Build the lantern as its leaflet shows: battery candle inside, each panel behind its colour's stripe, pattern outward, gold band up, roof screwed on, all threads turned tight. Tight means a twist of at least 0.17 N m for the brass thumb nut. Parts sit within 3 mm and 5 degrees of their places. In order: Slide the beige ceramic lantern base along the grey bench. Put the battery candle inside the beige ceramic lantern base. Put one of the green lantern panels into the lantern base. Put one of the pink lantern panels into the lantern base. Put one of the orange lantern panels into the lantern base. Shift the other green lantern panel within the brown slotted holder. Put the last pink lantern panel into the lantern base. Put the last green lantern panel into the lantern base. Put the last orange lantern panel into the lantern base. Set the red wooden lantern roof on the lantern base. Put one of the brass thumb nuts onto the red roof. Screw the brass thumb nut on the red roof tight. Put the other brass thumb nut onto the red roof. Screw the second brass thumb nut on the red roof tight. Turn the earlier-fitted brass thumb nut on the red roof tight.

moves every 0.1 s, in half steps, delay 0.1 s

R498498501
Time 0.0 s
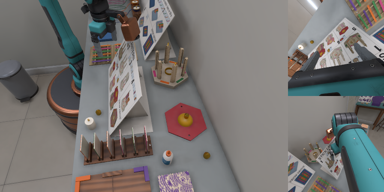C552 R461614408500600500539500592110

B501498500
B504492500
B508484500
B511476500
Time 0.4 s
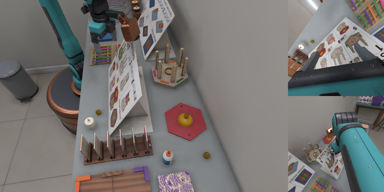C552 R461614406500600500539500592110

B515468500
B518461500
B522454499
B524449499
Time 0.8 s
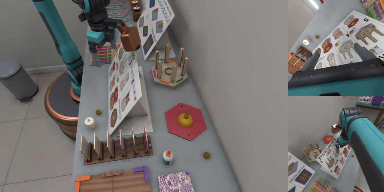C552 R462614390500600500539500592110

B527444500
B528440500
B530436500
B531435499
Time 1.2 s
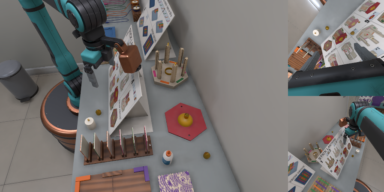C552 R463614363500600500539500592110

R498498501 B531434499
B531434499
B530435500
B530438500
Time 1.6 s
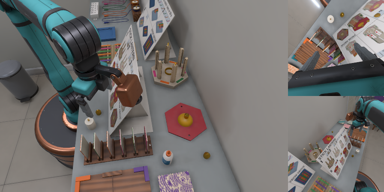C552 R463614332500600500539500592110

B528441500
B526445500
B523450500
B521456499
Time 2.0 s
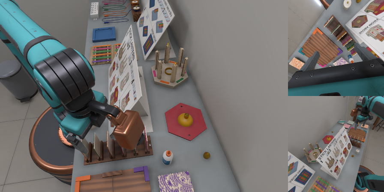C552 R465614306500600500539500592110

B518463499
B514471500
B510478500
B506486500
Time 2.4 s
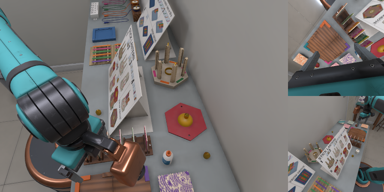C552 R465614289500600500539500592110

hold
hold
hold
R506478508499498494460 B500500500
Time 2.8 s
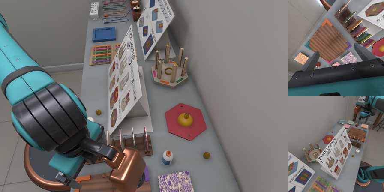C552 R465614287500600500539500592110

R514458518498494486460
R530442539495490472460
R545442561491488463460
R560450582489488455470
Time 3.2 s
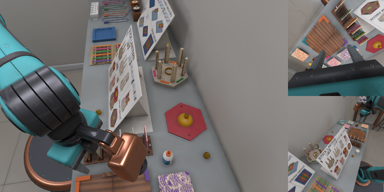C552 R469607291511599498535498593060

R568460594489488453500
R573470603488488455500
R575476610488488458500
R580482617490488461500
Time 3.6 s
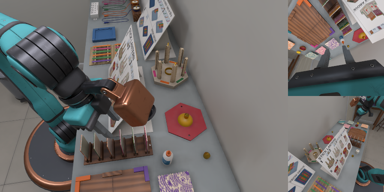C552 R481600308537593493528497596040

R578486620489488464500
R576492622491486469500
R573494619493486475500
R571500618493488481500
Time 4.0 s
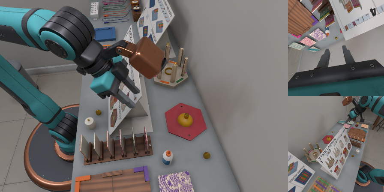C552 R495598329555583490520499598040

R570504619495488485500
R571510624496488489500
R572514629497486494500
R575520633496486499500
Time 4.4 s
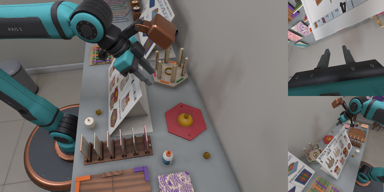C552 R508599350563577491513502599040

R575526638497484505500
R574534639499484508500
R570542637502484514500
R566552633504484518500
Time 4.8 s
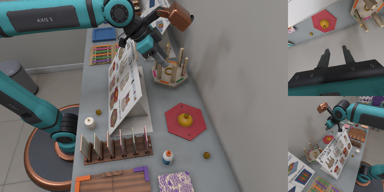C552 R521604374561579494504504600040

R560564626503482522500
R554574616505482524500
R545590600504482524500
R534594579506484518500
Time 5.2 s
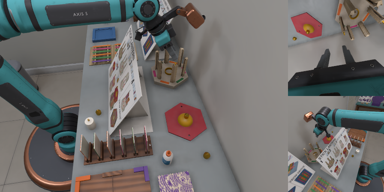C552 R532615396550587501493503600040

R519588549503488512500
R508568525502492504500
R501538508
hold
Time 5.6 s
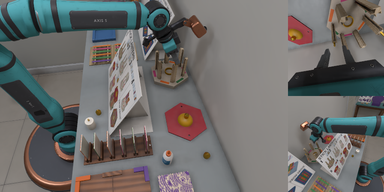C552 R536630404544590505486501599040

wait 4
R496496498
hold
hold
hold
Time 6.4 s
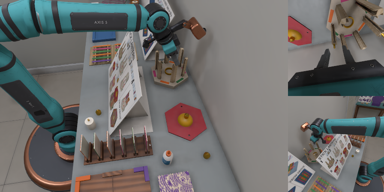C552 R536631404544590506486500599040

R498514498
R498534496
R498552496
R498560498502500500500
